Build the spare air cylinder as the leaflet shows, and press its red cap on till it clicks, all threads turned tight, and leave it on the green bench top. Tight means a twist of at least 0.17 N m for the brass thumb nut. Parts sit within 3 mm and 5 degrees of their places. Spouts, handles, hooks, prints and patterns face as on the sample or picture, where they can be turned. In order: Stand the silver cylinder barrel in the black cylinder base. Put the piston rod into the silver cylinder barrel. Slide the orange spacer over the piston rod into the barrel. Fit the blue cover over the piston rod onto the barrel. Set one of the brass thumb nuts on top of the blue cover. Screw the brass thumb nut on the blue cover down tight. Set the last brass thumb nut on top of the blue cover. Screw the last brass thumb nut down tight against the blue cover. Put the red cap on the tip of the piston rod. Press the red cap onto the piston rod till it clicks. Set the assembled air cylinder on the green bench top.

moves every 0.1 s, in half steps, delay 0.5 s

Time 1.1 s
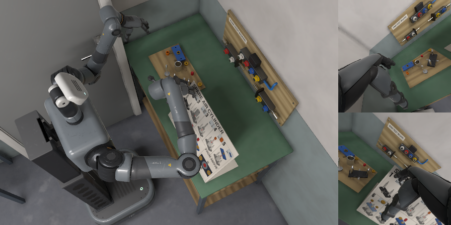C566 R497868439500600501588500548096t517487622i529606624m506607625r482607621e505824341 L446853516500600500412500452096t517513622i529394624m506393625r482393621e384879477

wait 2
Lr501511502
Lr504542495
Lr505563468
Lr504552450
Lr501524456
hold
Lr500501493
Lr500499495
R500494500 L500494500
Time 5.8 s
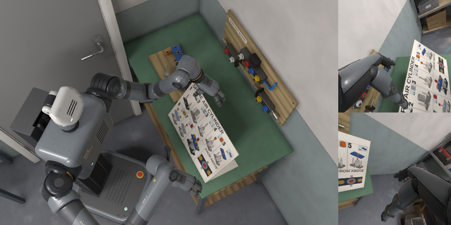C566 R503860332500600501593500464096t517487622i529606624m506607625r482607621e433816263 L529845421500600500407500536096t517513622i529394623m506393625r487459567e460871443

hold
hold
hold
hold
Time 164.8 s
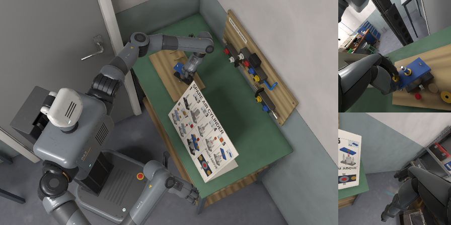C566 R501860326500600501591500459096t517487622i529606624m506607625r482607621e428816261 L512908492500600500566500575017t520471623i525436625m506439624r486457557e452830485

Lt500496499i500502499m500501499
L498504504t500501500i500499500m500499500
L498502504t500501500i500499500m500499500
L497500502t500502500i500498500m500498500
Lt500502500i500497500m500498500
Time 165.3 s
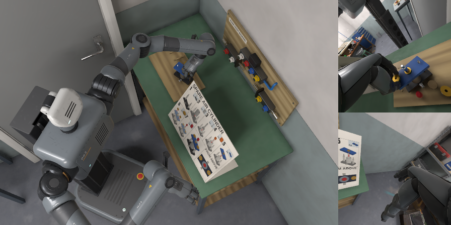C566 R501860327500600501591500459096t517487622i529606624m506607625r482607621e428816261 L512908492500600500572500569016t517470623i525435625m506439623r486457557e454830485

Lt500503500i500496500m500497500
Li500496500
Lt500501500m500498500
Li500498500
R499500498 L502500499m500501500
Lm500501500
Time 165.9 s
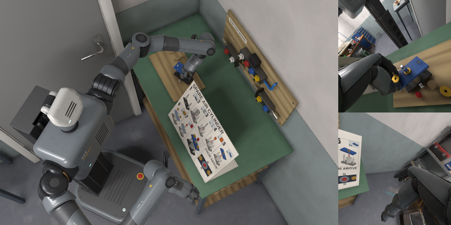C566 R501860327500600500591500459096t517487622i529606624m506607625r482607621e428816261 L512908493500600500572500569021t517473623i525433624m506436624r486457557e453830485

hold
hold
L500492500500494500500e498488504
R500500503 L500484500500484500500
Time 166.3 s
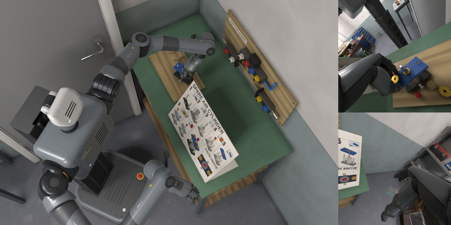C566 R501860327500600500591500459096t517487622i529606624m506607625r482607621e428816261 L512908493500600500572500569026t517474623i526430624m506434624r486457557e453830485

L498486501500470500500t500501500i500501500m500497500r500501504
L497496500500458500500m500496500r500502506
R499500498 L500500500500452500500t500502500r500502506
L502498499499450498500r500501505
L500498500499448498500m500499501r500500504
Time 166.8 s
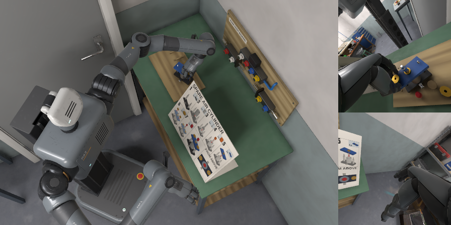C566 R501860327500600500591500459096t517487622i529606624m506607625r482607621e427816261 L512908493500600500571500570026t517474623i526429624m506435624r486457557e453829485

R500500500 L499500498500448500500r500500503e466484514
L499500498498450501500
L500498500499452498500
L500500500499460498500t500500501
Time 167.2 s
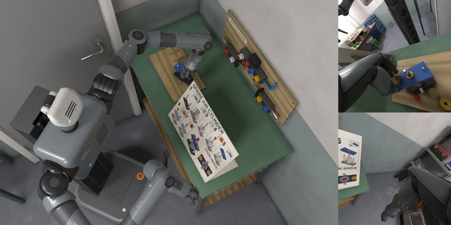C566 R500860327500600500591500459096t517487622i529606624m506607625r482607621e428816261 L512906493500600501549500587028t516475623i526430624m506431624r487459562e449827487

L497500500499470498500
L499500498500484500500
L500500500
hold
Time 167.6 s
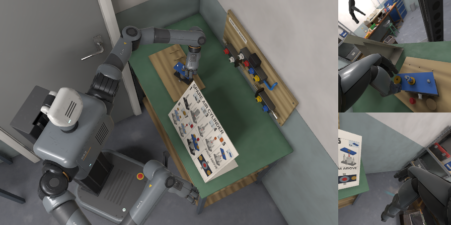C566 R501860327500600500591500459096t517487622i529606624m506607625r482607621e428816261 L511906492499600500512500599030t516476623i526430624m506430625r487460566e442824490

hold
hold
hold
hold
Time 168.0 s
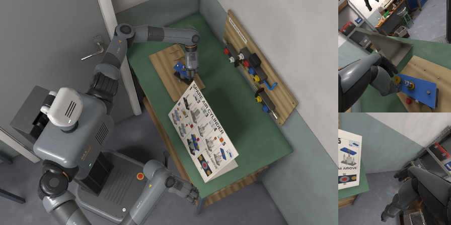C566 R500860327500600500591500459096t517487622i529606624m506607625r482607621e428816261 L511906492500600500489500599030t516476624i526430624m506430625r487460566e436822492

L497498502
L496498505t500496500i500502500m500503500e501492502
Lt500494500i500504500m500505500
Lt500494500m500505500
Lt500495500i500504500m500505500
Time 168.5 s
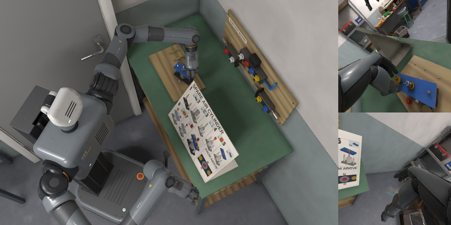C566 R501860327500600500591500459096t517487622i529606624m506607625r482607621e428816261 L511906492500600500489500599030t516476624i526430624m506430625r487460566e436822492

Li500504500m500504500
Li500504500
Lt501496499i500501500m500502499
Lt500499499i500502500
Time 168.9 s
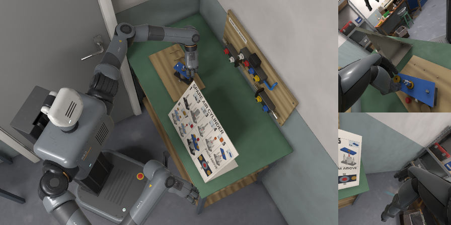C566 R501860327500600500591500459096t517487622i529606624m506607625r482607621e428816261 L511906493500600500489500599022t516472624i525433624m506434625r487460566e436821492

Lm500502499
hold
Lm500503499
hold
L498508501m500503499
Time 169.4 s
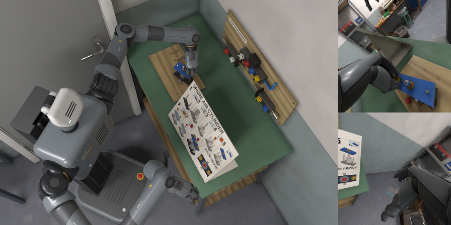C566 R501860327500600500591500459096t517487622i529606624m506607625r482607621e428816261 L511906493500600500489500599014t517467624i525437624m506437625r487460566e436821492

L498516501
L498522501t500501500
L498526504500502500500t501496499i500502499r500500499
L497526507500512500500t501493499r500500497
L497524507501528502500t501491498i500504499
L499516506501554502500i500505499m500505499r500500497
L499516506501578502500t500491498i499507499
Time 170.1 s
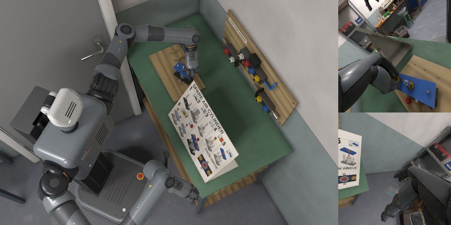C566 R500860327500600501591500459096t517487622i529606624m506607625r482607621e428816261 L511906492500600500489500599013t517468623i525438624m506438624r487460566e437822492

L497518507501588502500t499489497i499508498m500505498r500499498e563522472
L497518507503588500500t497488497m500506498r500499498
L497518507503588500500t498487496r500499498
L496518508504586502500t499486496i499509498m500505498r500499498
